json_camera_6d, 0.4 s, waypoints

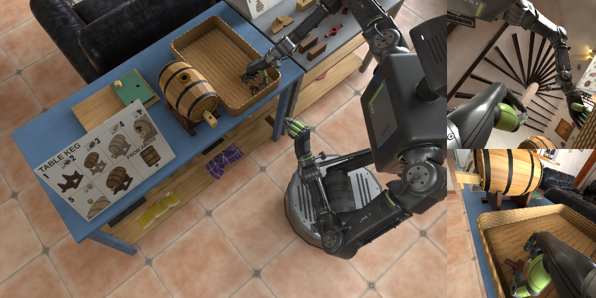R 130 -279 1472, -4 70 72, -98 -17 11, 30, tips 16 16 107, 16 78 107, 6 43 74, -10 40 66, -22 39 60. L 238 -104 1262, -67 -66 34, -24 62 74, 0, tips 15 -39 123, 17 -51 125, 6 -44 68, -10 -41 61, -21 -40 55. Base. Camera 2035, -4 -41 -91
{"right": {"position": [0.130, -0.279, 1.472], "rotation": [-0.201, 0.698, -0.687, -0.979, -0.172, 0.112], "gripper": 0.030, "thumb": [0.016, 0.016, 0.107], "index": [0.016, 0.078, 0.107], "middle": [0.006, 0.043, 0.074], "ring": [-0.010, 0.040, 0.066], "little": [-0.022, 0.039, 0.060]}, "left": {"position": [0.238, -0.104, 1.262], "rotation": [0.703, -0.415, 0.577, -0.241, 0.624, 0.743], "gripper": 0.000, "thumb": [0.015, -0.039, 0.123], "index": [0.017, -0.051, 0.125], "middle": [0.006, -0.044, 0.068], "ring": [-0.010, -0.041, 0.061], "little": [-0.021, -0.040, 0.055]}, "base": [0.000, 0.000, 0.000]}

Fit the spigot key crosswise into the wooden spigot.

{"right": {"position": [0.135, -0.261, 1.508], "rotation": [-0.201, 0.697, -0.688, -0.979, -0.171, 0.113], "gripper": 0.030, "thumb": [0.016, 0.015, 0.107], "index": [0.016, 0.079, 0.107], "middle": [0.006, 0.043, 0.074], "ring": [-0.010, 0.040, 0.066], "little": [-0.021, 0.039, 0.060]}, "left": {"position": [0.238, -0.104, 1.261], "rotation": [0.704, -0.415, 0.577, -0.241, 0.624, 0.743], "gripper": 0.000, "thumb": [0.015, -0.043, 0.122], "index": [0.017, -0.049, 0.124], "middle": [0.006, -0.044, 0.069], "ring": [-0.010, -0.041, 0.061], "little": [-0.021, -0.040, 0.055]}, "base": [0.000, 0.000, 0.000]}
